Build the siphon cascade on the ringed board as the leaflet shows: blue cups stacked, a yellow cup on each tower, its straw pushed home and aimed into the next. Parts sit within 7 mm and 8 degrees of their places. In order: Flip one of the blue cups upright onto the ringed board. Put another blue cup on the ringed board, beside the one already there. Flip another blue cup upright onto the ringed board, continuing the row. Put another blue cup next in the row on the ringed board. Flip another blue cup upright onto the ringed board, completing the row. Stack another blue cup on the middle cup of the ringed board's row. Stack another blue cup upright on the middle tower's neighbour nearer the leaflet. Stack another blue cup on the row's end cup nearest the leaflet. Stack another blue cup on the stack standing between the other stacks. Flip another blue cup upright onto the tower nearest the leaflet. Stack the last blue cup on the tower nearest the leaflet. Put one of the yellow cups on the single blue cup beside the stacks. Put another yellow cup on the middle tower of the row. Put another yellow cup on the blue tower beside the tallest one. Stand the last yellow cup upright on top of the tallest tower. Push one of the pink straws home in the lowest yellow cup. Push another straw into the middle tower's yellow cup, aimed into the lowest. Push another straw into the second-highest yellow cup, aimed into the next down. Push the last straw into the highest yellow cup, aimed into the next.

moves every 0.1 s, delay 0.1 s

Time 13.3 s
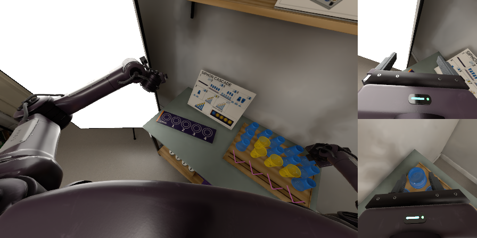C556 R700679299565576508512500401060e618584239 L463606388487557581596486525110e399569299

hold
hold
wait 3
R498499498
R498500498
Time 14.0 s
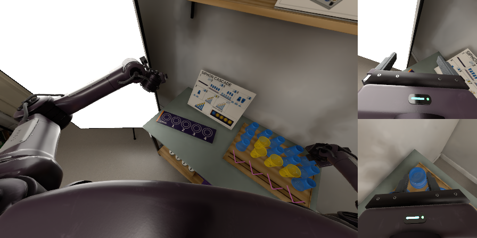C556 R700679299565576508512500401048e618584239 L463606388487557581596486525110e399569299

R499501499
R499502499
R498503499
R498504499
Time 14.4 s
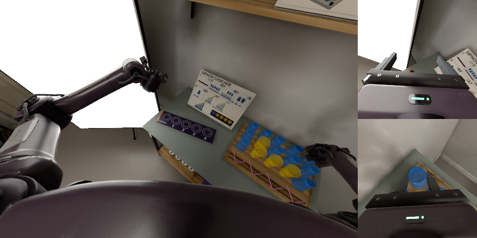C556 R700680299565576508512500401048e618585239 L463606388487557581596486525110e399569299

R498504499
R499501499
R499498499
hold
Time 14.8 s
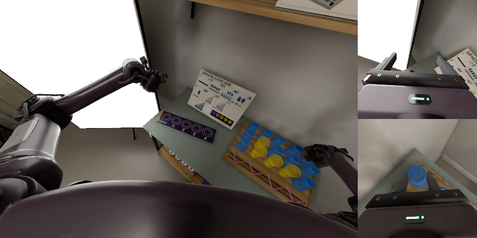C556 R700681299565576508512500401048e617586240 L463606389487557581596486525110e400569299

hold
hold
R499495498 L502501497501501499468
R499492499 L507503496501502498500
